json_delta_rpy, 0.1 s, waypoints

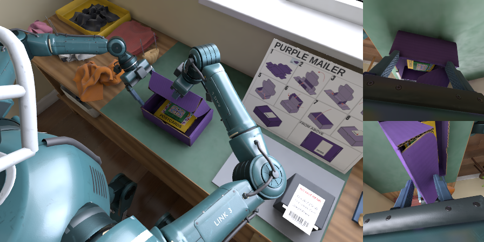R 491 31 912, 1 42 -91, -100 -4 -2, 43. L 477 175 804, 2 -56 -83, 100 2 1, 99. Base. Camera 147 -280 1480, 38 35 -85, 63 -78 -4

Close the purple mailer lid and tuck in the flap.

{"right": {"position": {"x": -19.8, "y": -1.5, "z": -34.6}, "rotation": {"roll": 0.6, "pitch": 0.7, "yaw": 0.3}, "grip": 0.44}, "left": {"position": {"x": -0.9, "y": -0.7, "z": -17.7}, "rotation": {"roll": 1.3, "pitch": 0.3, "yaw": 0.0}, "grip": 0.91}, "base": {"forward": 0.5, "left": 0.6, "turn_left": 0.0}}
